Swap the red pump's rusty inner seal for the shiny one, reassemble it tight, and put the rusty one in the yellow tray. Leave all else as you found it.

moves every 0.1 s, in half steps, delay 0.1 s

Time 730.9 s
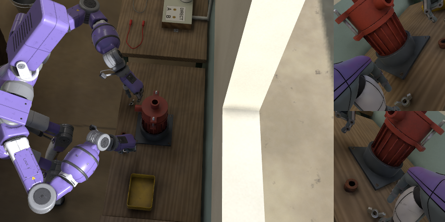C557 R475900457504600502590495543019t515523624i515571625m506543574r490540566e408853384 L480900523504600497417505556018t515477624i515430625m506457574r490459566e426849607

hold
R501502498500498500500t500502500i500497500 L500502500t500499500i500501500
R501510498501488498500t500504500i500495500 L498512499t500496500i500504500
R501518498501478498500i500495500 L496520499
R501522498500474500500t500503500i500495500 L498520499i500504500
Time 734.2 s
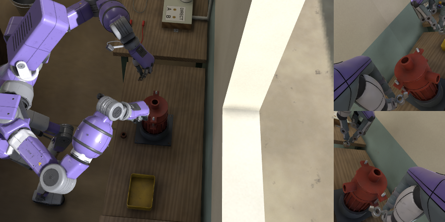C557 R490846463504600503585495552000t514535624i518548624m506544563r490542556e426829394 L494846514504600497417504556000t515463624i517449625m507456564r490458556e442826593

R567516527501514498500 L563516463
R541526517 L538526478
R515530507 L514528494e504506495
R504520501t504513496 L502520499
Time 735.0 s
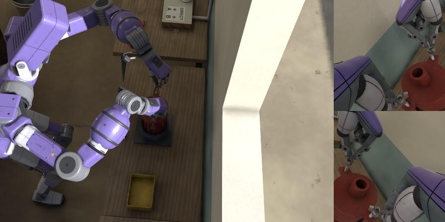C557 R505851469505600503590494544000t515535624i518548624m506545563r489543556e435831404 L508851506505600498417505556000t515463624i517449625m507455562r490457556e448827582

hold
R500504500499500502500 L500502500498500501500
R504508501498500506500t504514496i500494498 L499504502493500504500
R508510502498500508500 L501504502490500505500
R508508502500500508500 L503504503488500505500
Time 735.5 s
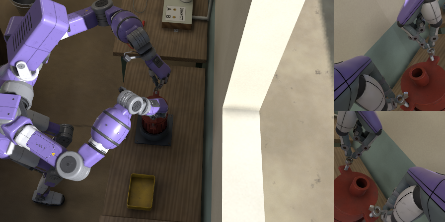C557 R505852469502600502590497544000t515535624i517549625m506545563r489543556e435831405 L508852506503600494417506556000t515463624i517449625m507455562r490457556e448828583

R504506501 L501506502486500506500
R502502499i502491497 L501510504483500509500
L501508504486500506500
hold
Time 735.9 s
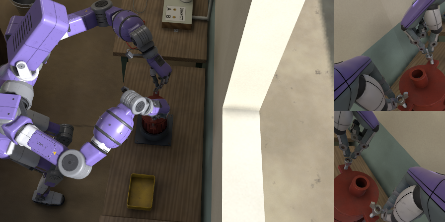C557 R506853470499600502590500544000t515536624i517550625m506545563r489543556e437831406 L508853507497599483417507555000t515463624i517449625m507455562r490457556e447831585

R500502500 L500502500498500501500
R500508500 L501506498
R500512500 L501510498
R500512500 L500512500
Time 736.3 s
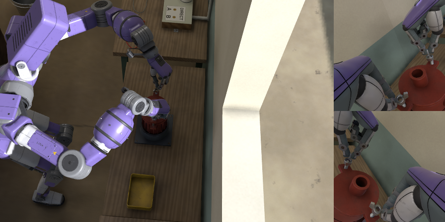C557 R506854470499600502590500544000t516537624i518550625m506545563r489543556e437831406 L508854506497598481417508555000t515463624i517449625m507455562r490457556e447832586

R500512500 L499512502
R500514500e499498498 L500510500
R498508499500512500500 L503506497500512500500
R493502496500528500500 L506502495500526500500
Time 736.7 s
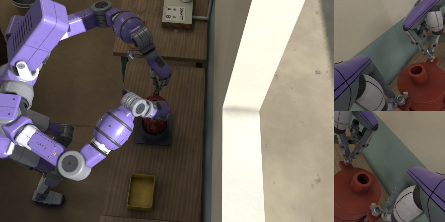C557 R506857469499600502590500543000t515537624i518550625m506545563r489543556e436832406 L508856506496598482417508556000t515463624i517449625m507455562r490457556e446834586

R495502496500526500500 L506500495500524500500
R499502498 L503500497500512500500
Lt502488496i501509496
hold
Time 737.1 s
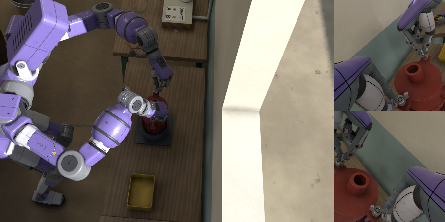C557 R505857469500600502595500530000t515537624i518550625m506545563r489543556e436831405 L508856506494598482426507567000t515464624i517450625m507455562r490457556e447834584

Rt504511496 Lt502489497i501508497
Rt502505499i500496499 Lt501495499i501504499
R500500500t500499500i500501500 Lt500501500i500500501
Rt500499500 Lt500501500i500499500
Rt500498500i500502501 Lt500502500i500499500
